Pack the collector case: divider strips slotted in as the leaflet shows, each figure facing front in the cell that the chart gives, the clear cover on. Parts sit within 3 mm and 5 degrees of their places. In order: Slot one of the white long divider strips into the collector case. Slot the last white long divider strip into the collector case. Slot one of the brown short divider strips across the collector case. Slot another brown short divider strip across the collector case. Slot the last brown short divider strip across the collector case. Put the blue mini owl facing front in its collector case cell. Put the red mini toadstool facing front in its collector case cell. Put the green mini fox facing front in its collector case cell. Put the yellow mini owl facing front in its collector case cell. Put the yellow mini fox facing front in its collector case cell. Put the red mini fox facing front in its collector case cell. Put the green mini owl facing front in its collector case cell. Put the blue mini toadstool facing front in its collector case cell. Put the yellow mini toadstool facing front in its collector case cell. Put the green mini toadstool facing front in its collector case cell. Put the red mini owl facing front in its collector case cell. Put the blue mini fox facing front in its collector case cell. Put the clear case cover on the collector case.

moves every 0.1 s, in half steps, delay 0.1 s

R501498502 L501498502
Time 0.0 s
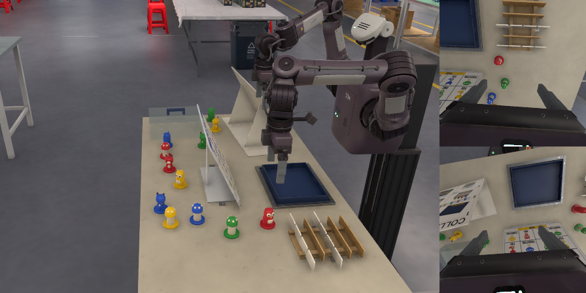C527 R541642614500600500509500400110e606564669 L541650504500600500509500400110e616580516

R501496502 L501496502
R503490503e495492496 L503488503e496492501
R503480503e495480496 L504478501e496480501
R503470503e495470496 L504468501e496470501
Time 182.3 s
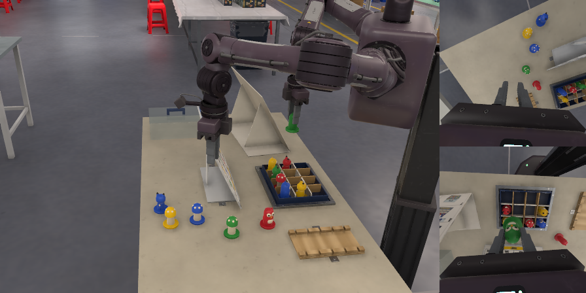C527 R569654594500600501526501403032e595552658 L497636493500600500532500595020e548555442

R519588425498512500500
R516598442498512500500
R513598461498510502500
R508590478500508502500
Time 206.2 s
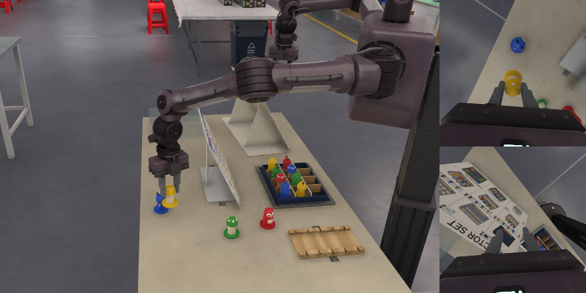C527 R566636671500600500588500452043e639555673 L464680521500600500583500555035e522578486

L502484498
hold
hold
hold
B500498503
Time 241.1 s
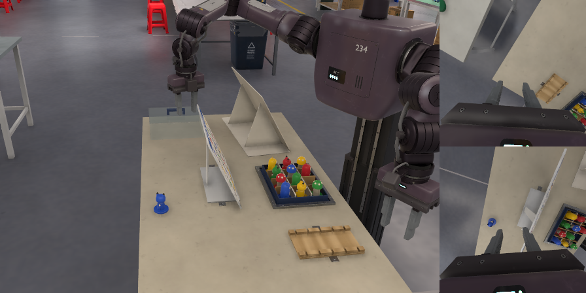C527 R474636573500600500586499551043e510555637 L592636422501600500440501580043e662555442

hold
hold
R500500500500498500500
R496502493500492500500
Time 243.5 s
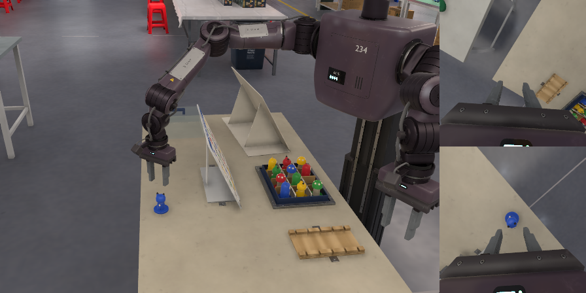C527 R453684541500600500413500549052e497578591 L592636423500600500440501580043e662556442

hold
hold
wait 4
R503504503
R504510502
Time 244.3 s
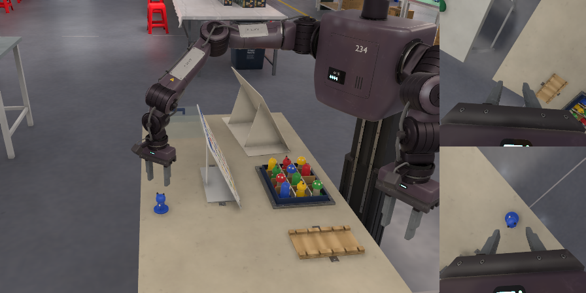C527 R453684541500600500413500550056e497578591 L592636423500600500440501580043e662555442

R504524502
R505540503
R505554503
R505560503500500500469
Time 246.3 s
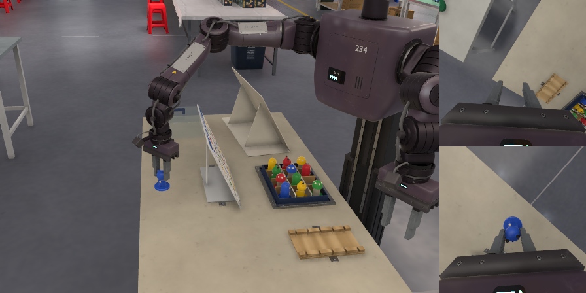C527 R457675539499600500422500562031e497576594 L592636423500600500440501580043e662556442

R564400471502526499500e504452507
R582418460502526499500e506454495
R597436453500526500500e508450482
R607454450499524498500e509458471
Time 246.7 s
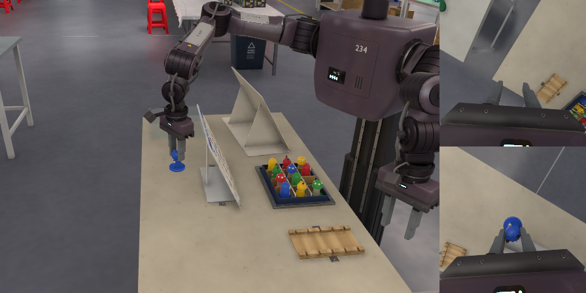C527 R472655532500600500436500577031e497564598 L592636423501600500440501580043e662555442

R613468447500522497500e510468460
R614476446502522499500e511476448
R614480446500522500500e512478444
R614482446499522498500e519474439
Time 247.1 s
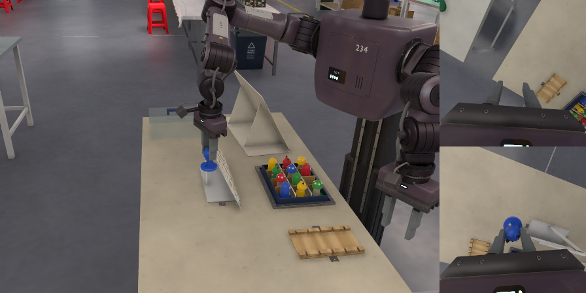C527 R497648520500600501450499587031e500556591 L592636423500600500440501580043e662555442

R614482449499522498500e522480433
R604482452500520500500e526480432
R591484458500518500500e528478438
R569488469499514498500e523486453
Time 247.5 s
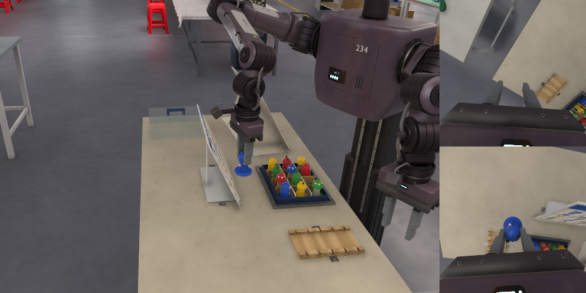C527 R521644508500600501464499593031e505550578 L592636422500600500440501580043e662555442

R547492481499508498500
R526496491499504498500
R510498499
R503498503
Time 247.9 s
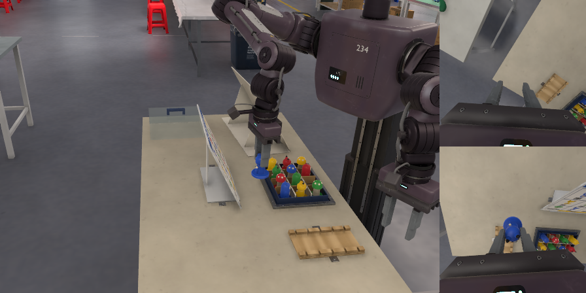C527 R530643503500600500470500595031e508549570 L592636423500600500440501580043e662555442

hold
hold
hold
hold
R498498504
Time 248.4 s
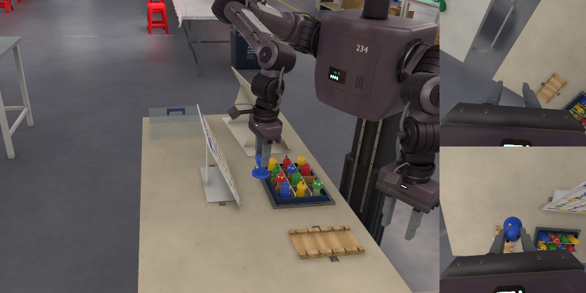C527 R531643503500600500470500595031e508549570 L592636423500600500440501580043e662555442

hold
hold
hold
B498498500
B491492500
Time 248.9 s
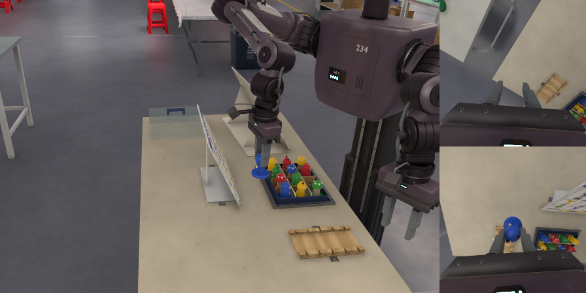C527 R530643503501600500470500595031e508549570 L592636423500600500440501580043e662555442

B482484501
B473476501
B465470501
B459465501
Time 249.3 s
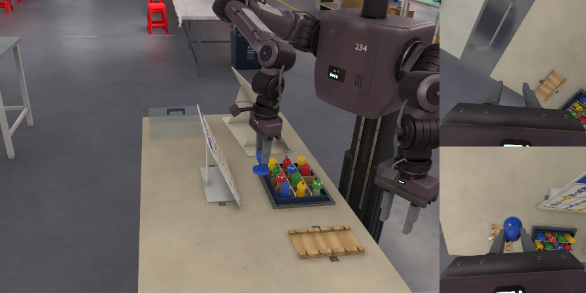C527 R532643512501600501469500595031e510548580 L594637431501600500440500580043e664555452

B455461502
B453459502
R499502498 B453459502
B455461502
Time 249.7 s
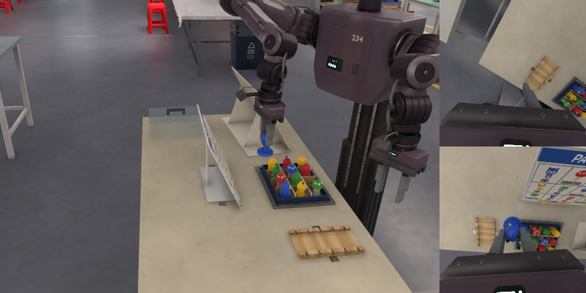C527 R538643538500600500469500595031e515548605 L600636458500600499440501580043e670555477

B459465502
B465470501
B473476501
B481483501
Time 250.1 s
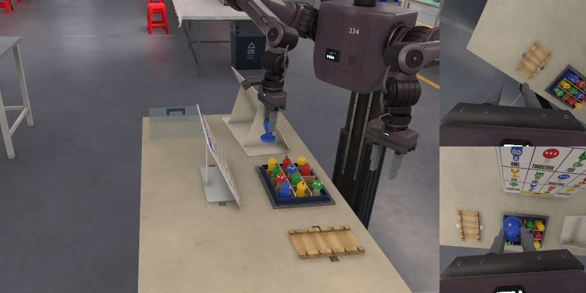C527 R542643562500600500468500595031e519549628 L605636482500600499439501579043e674555502

B490491500
hold
hold
hold
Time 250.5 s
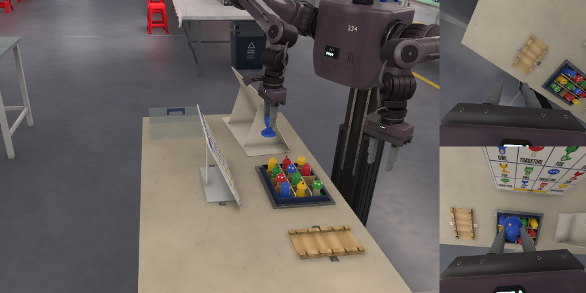C527 R543643569501600500468500595031e521549635 L606636489501600499439501579043e675555509

hold
hold
hold
hold
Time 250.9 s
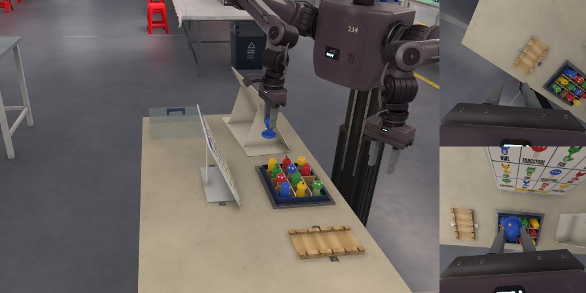C527 R543643568500600500468500595031e520549635 L606637488500600500439500579043e676555509

hold
hold
hold
R505498506
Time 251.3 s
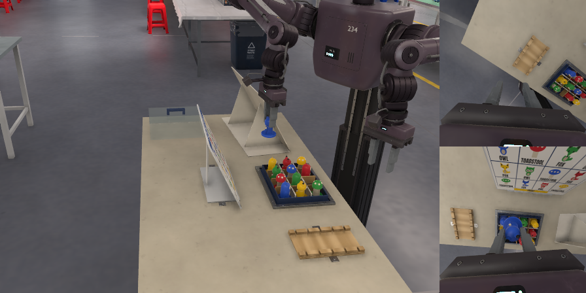C527 R543643568501600500468500595031e520549635 L606636488500600500439501579043e676555509

R512498508500502500500
R527496511500506500500
R550498513500508500500
R575502518500514500500
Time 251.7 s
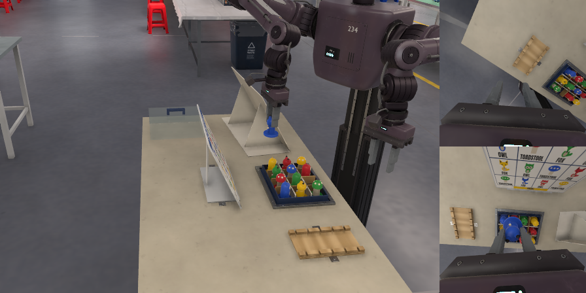C527 R546643569501600500470500595031e521549635 L606636488500600500439501579043e676555509

R597508522500518500500e518496469
R608522526500522500500e529494454
R610538528500526500500e529514444
R597560522500528500500e526542438
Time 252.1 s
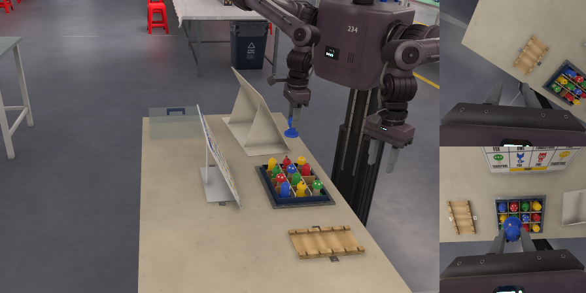C527 R566646573500600500483500599031e525548628 L606636488500600500439501579043e676555509

R579582519500528500500e528558437
R557600515499526498500
R537610510499526498500e515590459
R521608509500522500500e514592470
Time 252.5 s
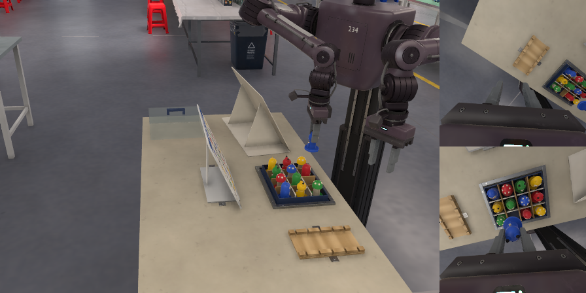C527 R585663577500600500504500600031e531560614 L606636488500600500439501579043e676555509

R509600508498518501500e513576478
R504576505497512500500e511552488 Le497496500
R501552502499508498500
R500528503500504500500
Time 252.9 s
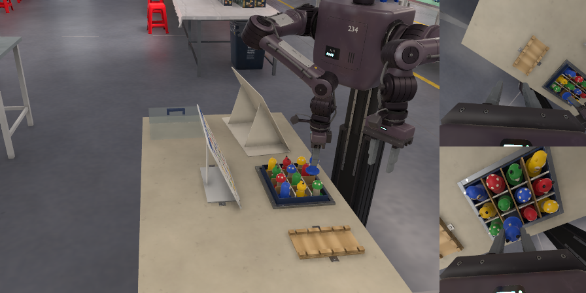C527 R588685578500600500518500598031e533577609 L606636488500600500439501579043e676555509

R500510503
hold
hold
hold
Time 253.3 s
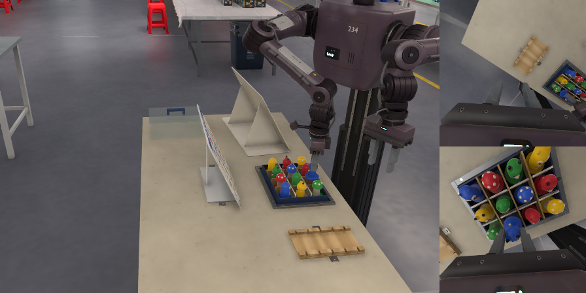C527 R588689578500600500520500598031e534580609 L606636488500600500439501579043e676555509

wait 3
R500502503
R500508503
R500516503
R500524503
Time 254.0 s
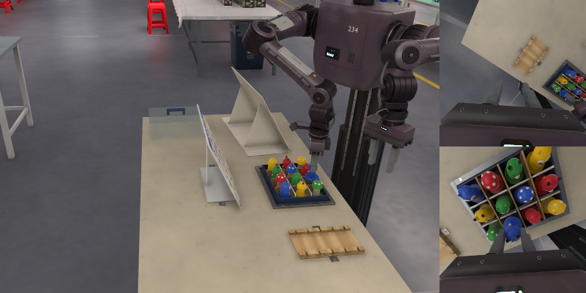C527 R587691578500600500520500598031e534580609 L606636488500600500439501579043e676555509

R501530504
R501532504498500501500
R501530502
R501524502e503526503
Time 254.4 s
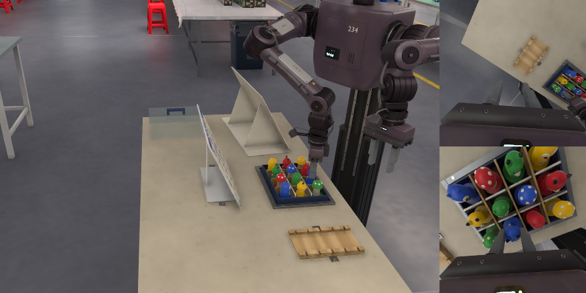C527 R587698578499600500520500598031e535585608 L606636488500600500439501579043e676555509

R500516503e496526508
R500508503e496522508
hold
hold
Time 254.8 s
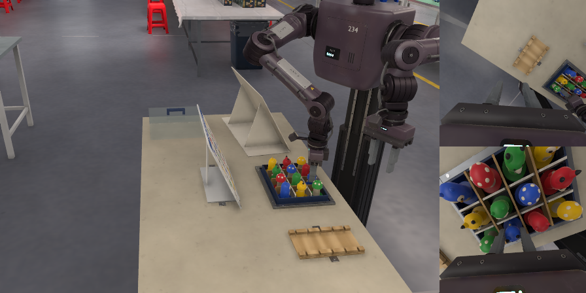C527 R588701578500600500520500598031e535590610 L606636488500600500439501579043e676555509

hold
R500498503
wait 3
R501498502500500500512
hold
hold
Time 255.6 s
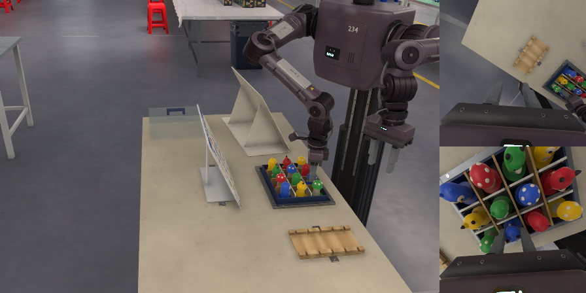C527 R587701578500600500520500598031e535590610 L606636488500600500439501579043e676555509

hold
hold
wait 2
R500496503
R498486504
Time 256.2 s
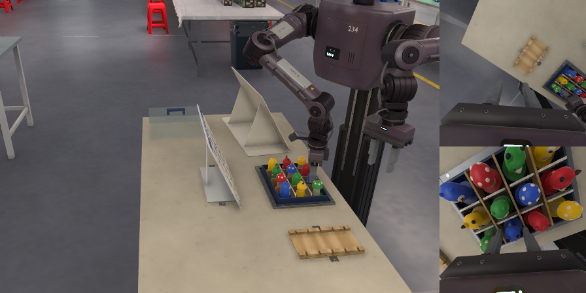C527 R588701578500600500520500598043e535590610 L606636488500600500439501579043e676555509

R498468504
R498448504500500500497
R494426508500498500500
R483412517500496500500
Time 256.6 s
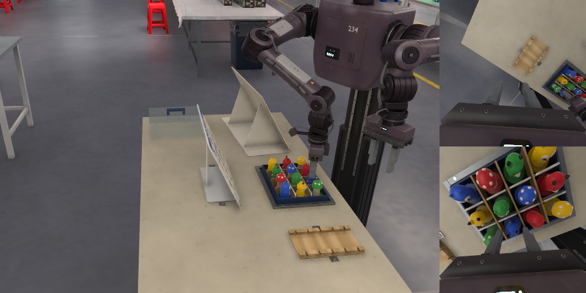C527 R587694578500600500520500598043e533586611 L606636488500600500439501579043e676555509

R465406527500492500500e461432538 Le494496500
R444414539500492500500e451430557
R425436553500492500500e444442579
R408458565502490499500
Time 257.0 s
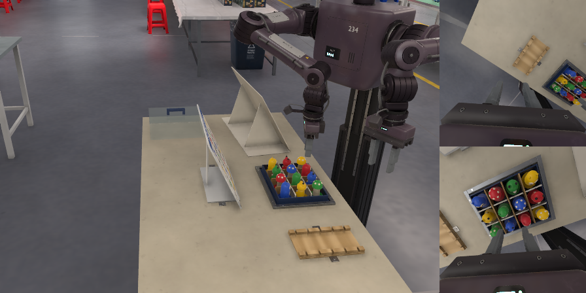C527 R580674583500600499515501599040e524572619 L606636488500600500439500579043e676554509

R398480571502490499500
R394494573500492500500
R393498575500492500500
R393500575501492502500e482486628
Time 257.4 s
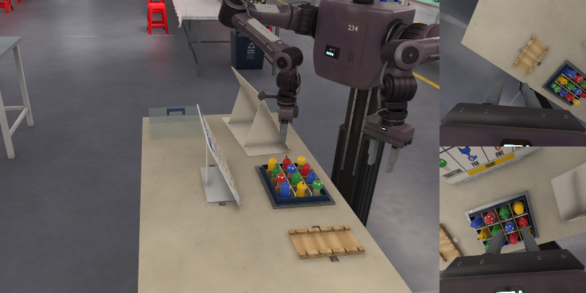C527 R557669598500600499508501600040e512565645 L606636488500600500439500579043e676554509

R394502573501492502500e494494626
R393502572500492500500e503516628
R390502574500492500500
R391504576501492502500e521524605
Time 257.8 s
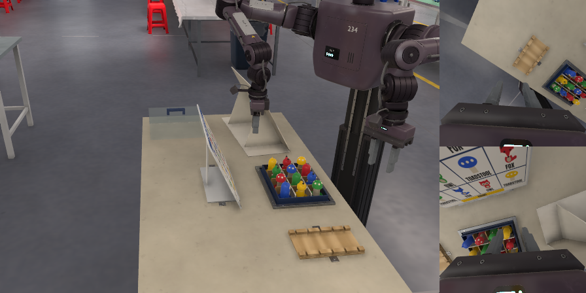C527 R533669613500600499502501600040e510565675 L606636488500600500439500579043e676555509

R390502574501492502500e525526589
R392502573501492502500e525516570
R393502575500492500500e524506553
R393500575500492500500
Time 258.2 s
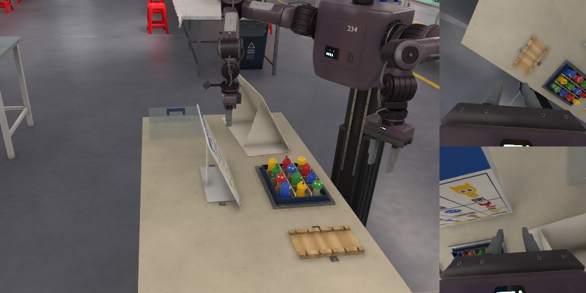C527 R509670630500600500496500600040e515570697 L606636489500600500439501579043e676554509

R393500572501492502500
R393500572501492502500
R393502572501492502500
R396502569500492503500
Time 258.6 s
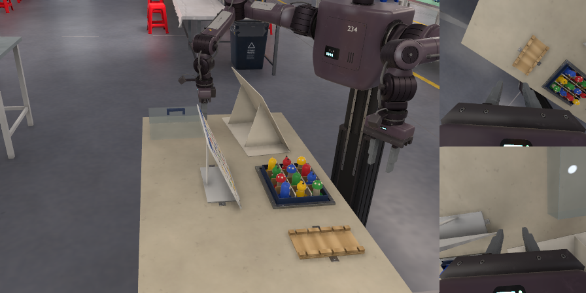C527 R484670646501600500490500600040e519571704 L606636489500600500439501579043e676554509

R407500563498492501500
R420498554500494500500
R441498539501496502500
R462500527
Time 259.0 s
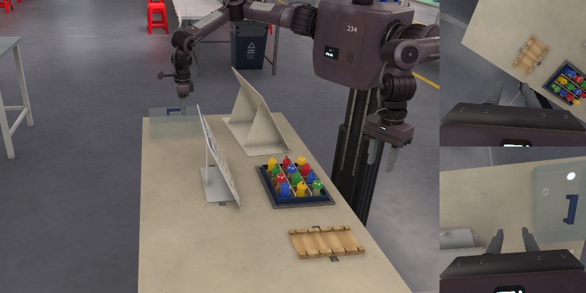C527 R463671660501600499485501599040e517571701 L606636489500600500439501579043e676555509

R483498514
R497498505
R501498502
hold
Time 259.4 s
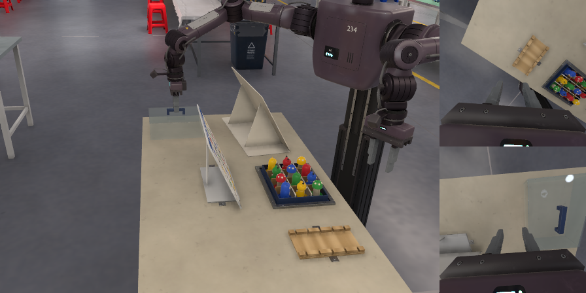C527 R457671664501600500484500599040e516571698 L606636489501600500439501579043e676555509

hold
R503498500500498500500
hold
B499498500
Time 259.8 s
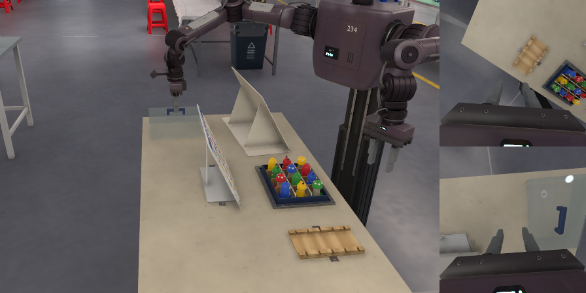C527 R457671664501600500483500599040e516571698 L606636489501600500439501579043e676555509

B494489500
B486476500
B479464500
B475457499
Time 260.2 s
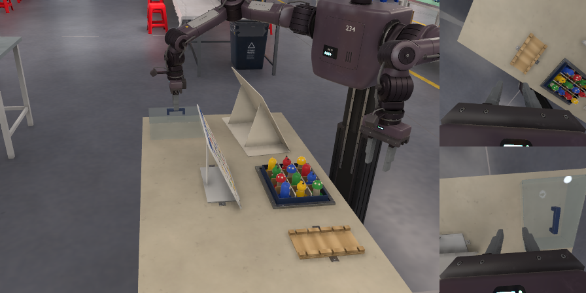C527 R456670669500600501483499599040e515571704 L605637494500600501439500579043e675555515

B473454499
B474456499
B479463500
B486475500
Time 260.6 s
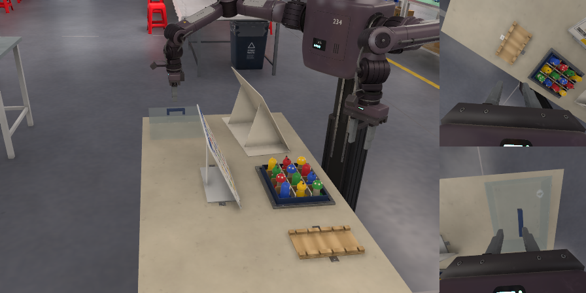C527 R452671696501600499484501599040e512571727 L601635521501600499439501579043e671555537

B493488500
hold
hold
hold
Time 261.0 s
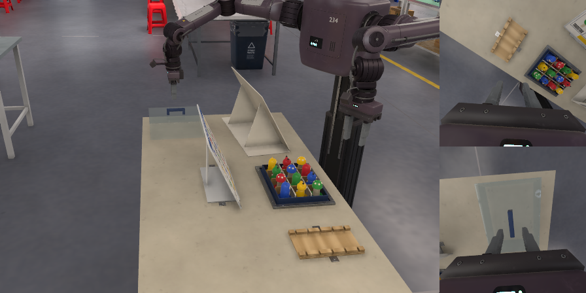C527 R452671700501600500484500599040e510571734 L600636525501600500439501579043e670555545

hold
hold
hold
hold
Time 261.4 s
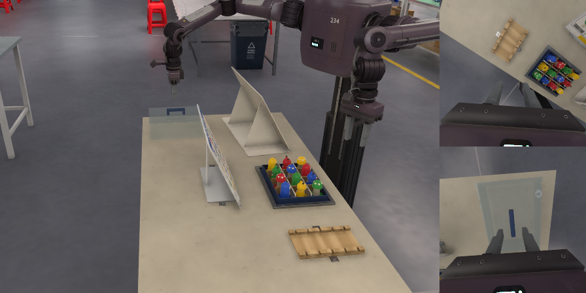C527 R452671700501600500484500599040e511571734 L600636525500600499439501579043e670555545

hold
hold
hold
hold
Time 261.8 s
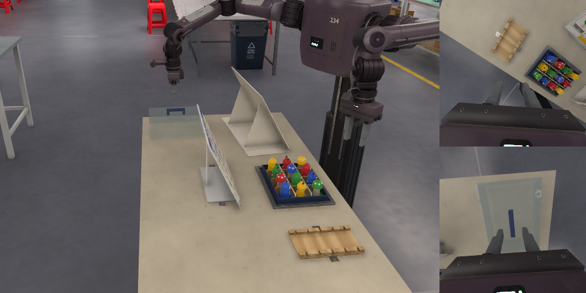C527 R452671700501600500484500599040e511571735 L600636525501600500439501579043e670554545

hold
hold
hold
hold
hold
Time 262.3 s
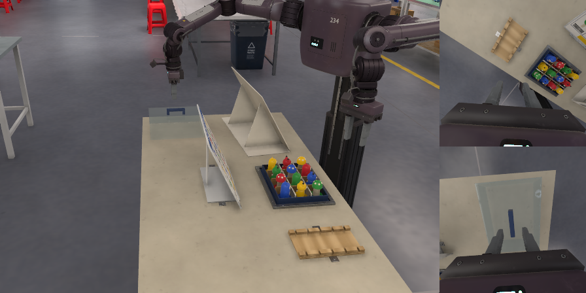C527 R452671700501600500484500599040e511571735 L600636525500600500439501579043e670555545

hold
hold
R506498500
hold
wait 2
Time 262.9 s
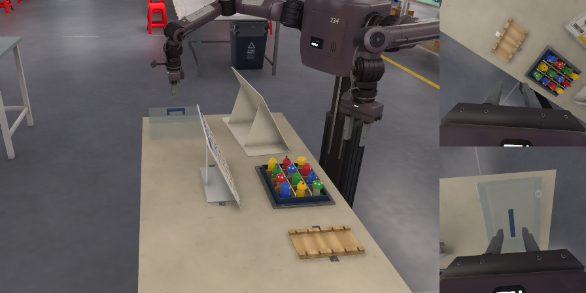C527 R452671700501600500484500599040e511571735 L600636525501600500439501579043e670555545

R503500500
R504506499
R507522499e495516497
R507536499
R508550501
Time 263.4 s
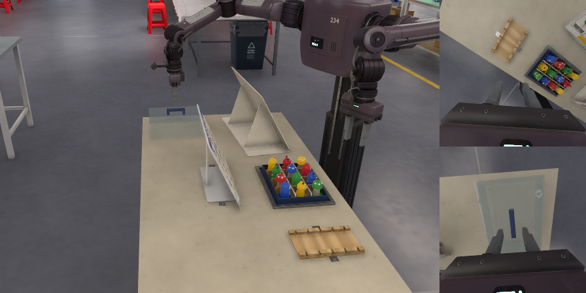C527 R453674700501600500484500599040e511573735 L600636525500600500439501579043e670554545

R507556499500500503460
R506552500
R504540499
R503524500
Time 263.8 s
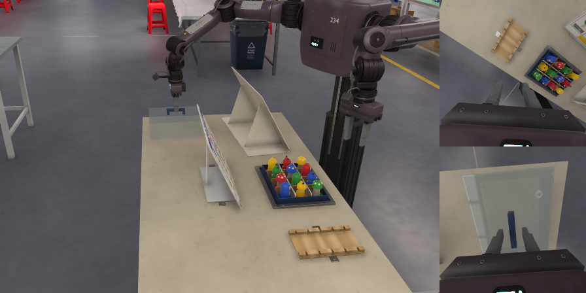C527 R454686700500600500484500599040e510577732 L600636525501600500439501579043e670554545

R503510500
hold
hold
hold
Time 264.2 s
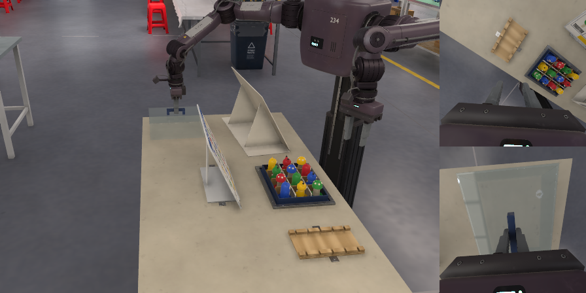C527 R454689700500600500484500599014e509579731 L600636525501600500439501579043e670554545

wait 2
R501494502
R501486502
R503468500500502500500
R503448500500506500500
R504422502500510500500
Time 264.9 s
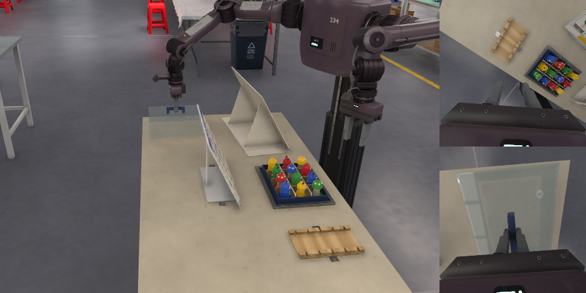C527 R453686700500600500484500599013e510578732 L600636525501600500439501579043e670554545

R504400499500512500500
R504384499500516500500
R504380499499520498500
R506394495499518498500
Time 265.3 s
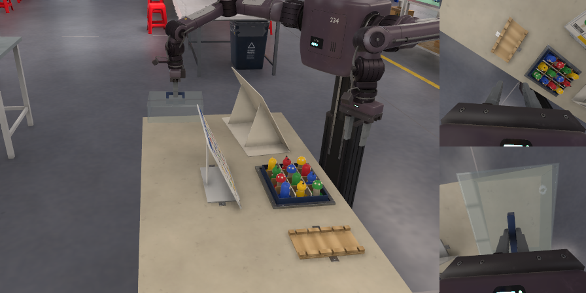C527 R454665700499600500494500600013e513572739 L600636525501600500439501579043e670554545

R508412488502516499500e500468494
R510420484502514499500e500450487
R517412470500518500500e503424479
R528402455500524500500e508414475
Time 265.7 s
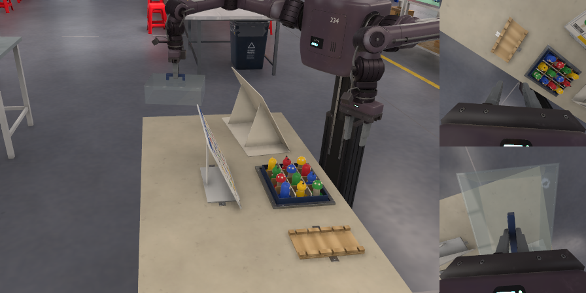C527 R455645697500600500507500600013e514565739 L600636525501600500439501579043e670554545

R538406436501526502500e507422468
R548424417500524500500e503436461
R556448405500524500500e498456457
R560466397500524500500e493468451
